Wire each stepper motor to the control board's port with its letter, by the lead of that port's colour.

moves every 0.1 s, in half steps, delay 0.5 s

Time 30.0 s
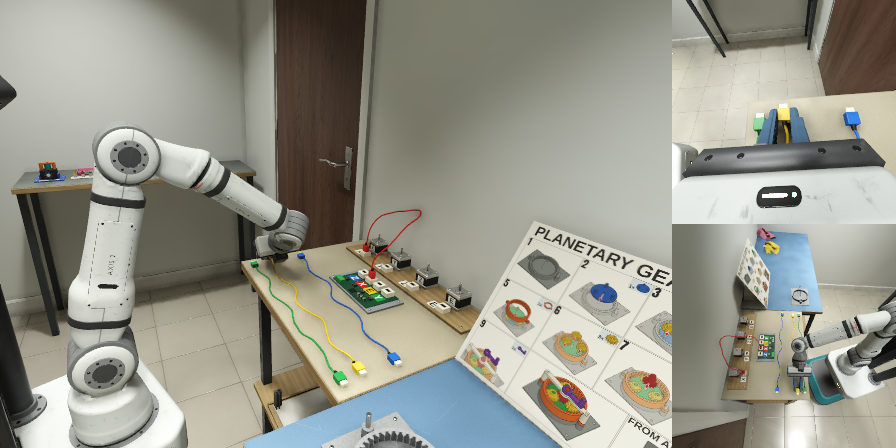C520 R456614499464565567586496551017e409530417

R604484437484456441500
R608496435483458439500
R608502435483458439500
R608506435483456439500
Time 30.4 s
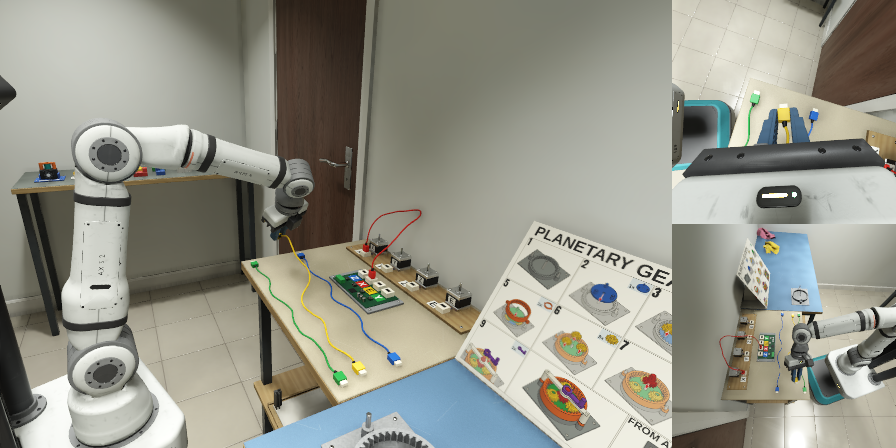C520 R466596492476584549561474574017e404529414

R610508436482456441500
R607518439483458439500
R604532445483458439500
R590550462485462446500
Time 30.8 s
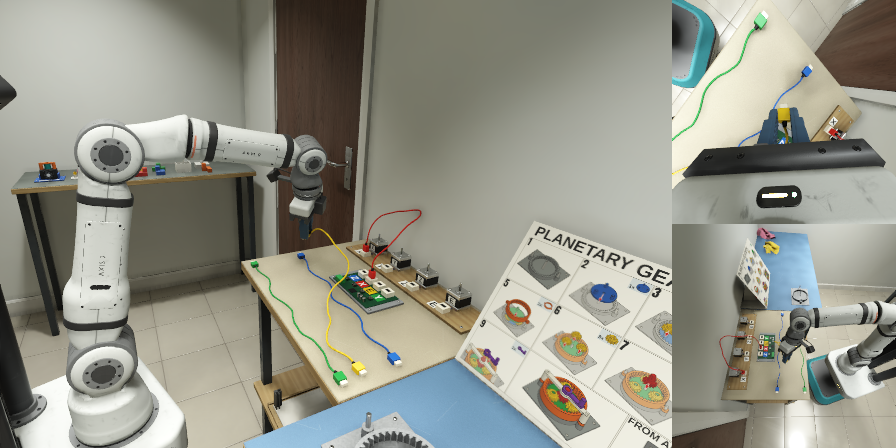C520 R487591479502594534521466592017e406529414

R572572487487470456500
R552574505492480472500
R536558514497490487500
R528538512
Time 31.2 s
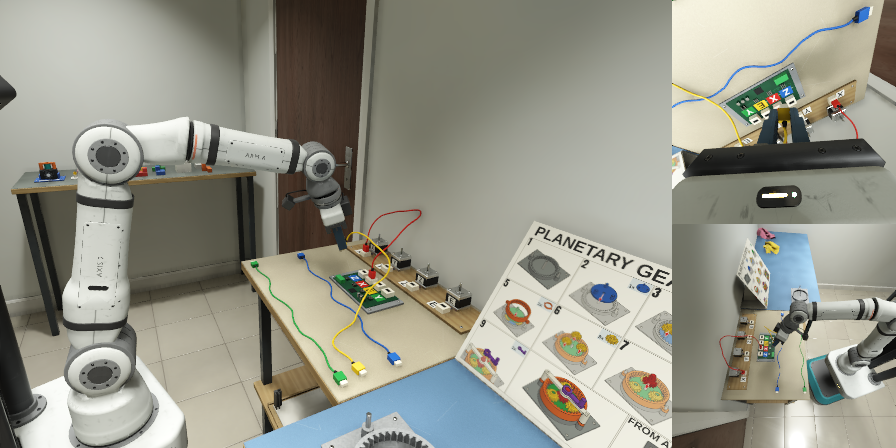C520 R510592466534590527477480595017e407529413

R520522512
R514512509
R509506506
R505502503
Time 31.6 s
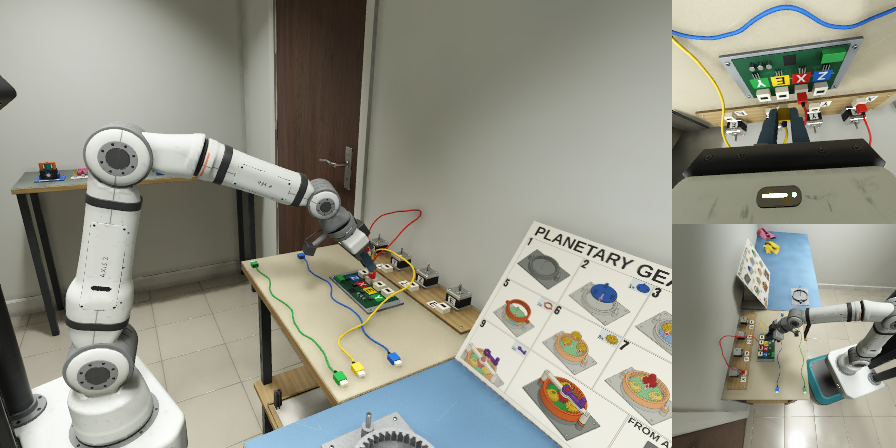C520 R526604462554579529452500588017e412530414

R502500500
hold
hold
R500504500
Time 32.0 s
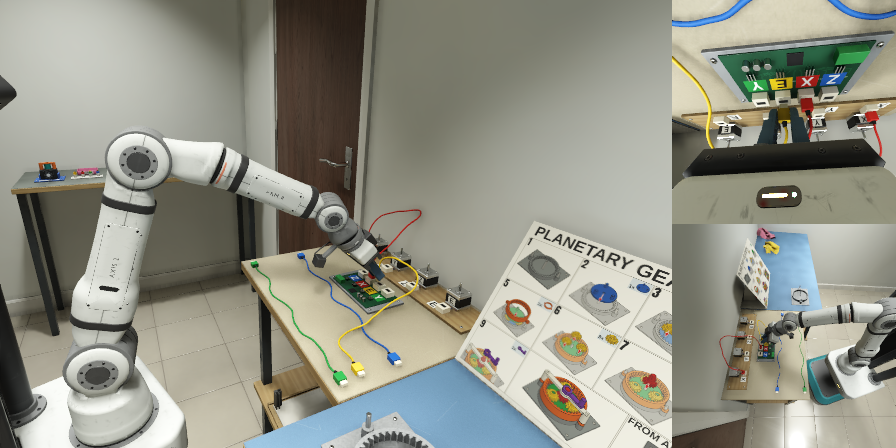C520 R531609464555578530451501587017e418532416

R500508500
R498512498
R498512498
R500514500
R500518500
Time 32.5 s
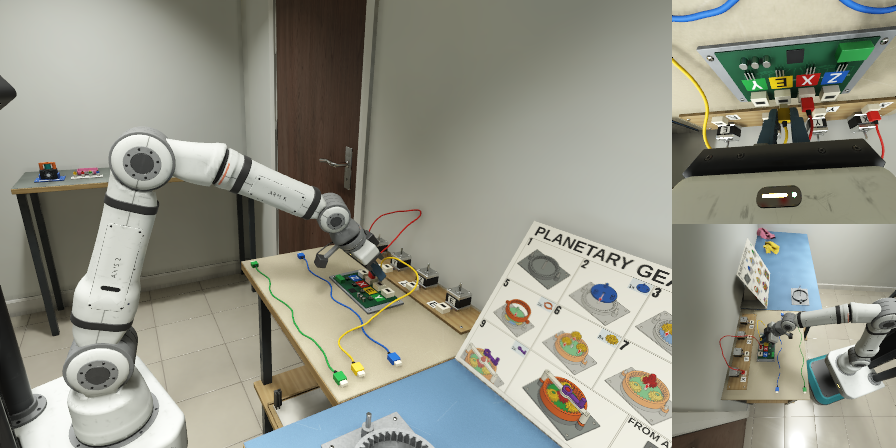C520 R532610465555578530451501587017e419532416

R500524500
R500526500
R500532500
R500534500
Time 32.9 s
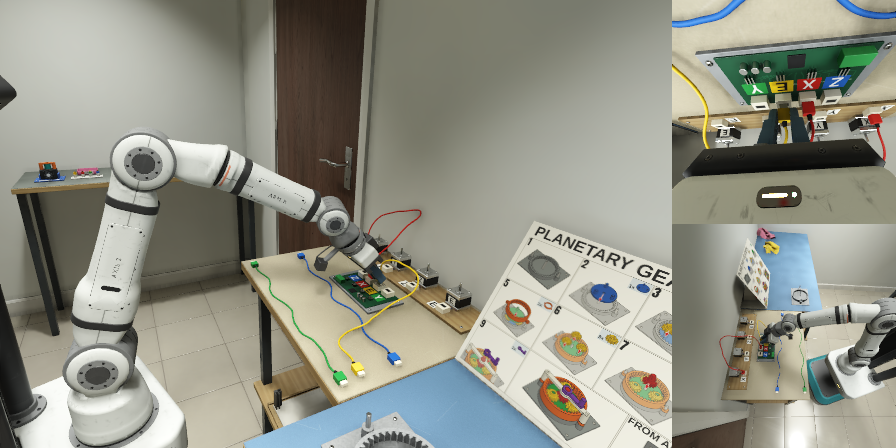C520 R532611465555578530451501587017e419532416

R500528498
hold
hold
R500518498
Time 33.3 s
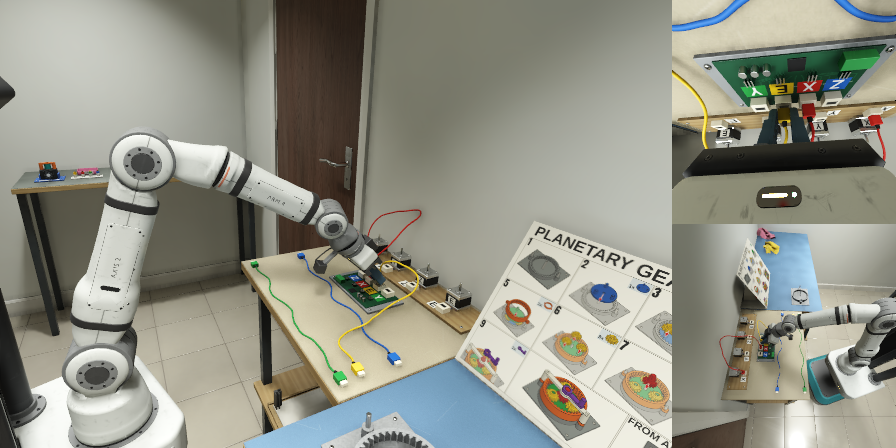C520 R532612465556577531451501587017e419532417

R500506498
R500502498
R500498500
hold
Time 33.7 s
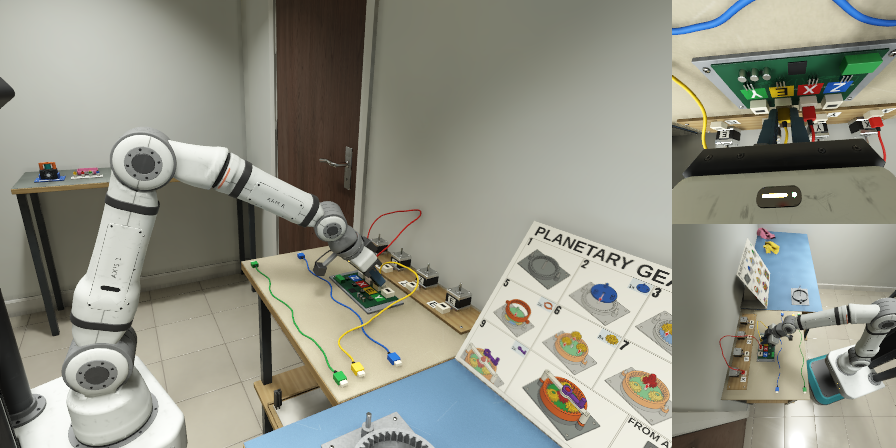C520 R532613465557576531451501587017e419533417

hold
hold
hold
R498496498
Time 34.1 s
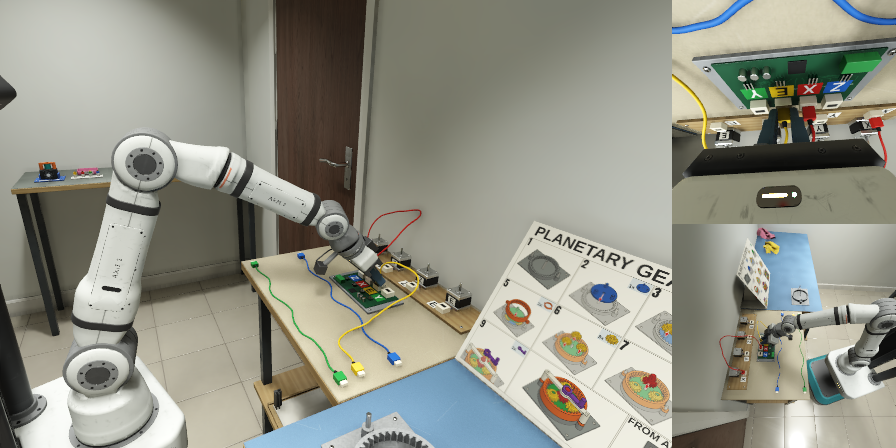C520 R532613465555578530451501587017e419533417

hold
hold
R500498500
hold
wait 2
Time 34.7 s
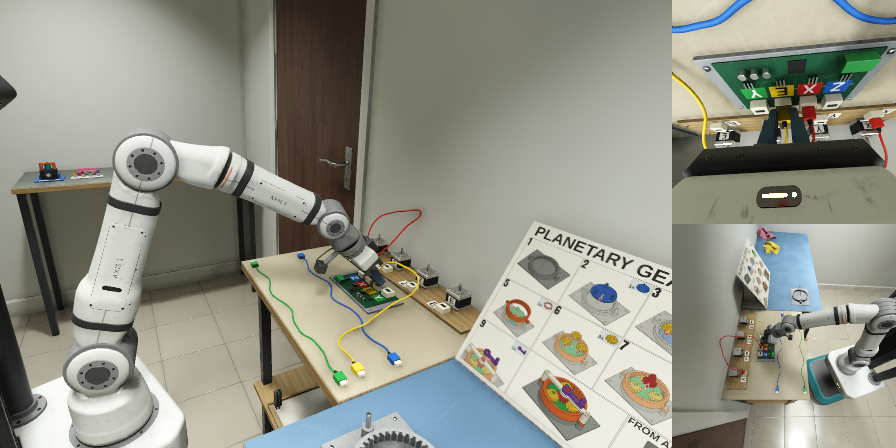C520 R532613465555578530451501587017e420533417

R500500500
hold
hold
hold
R500500500500500500511
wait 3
R497496497
R489480494
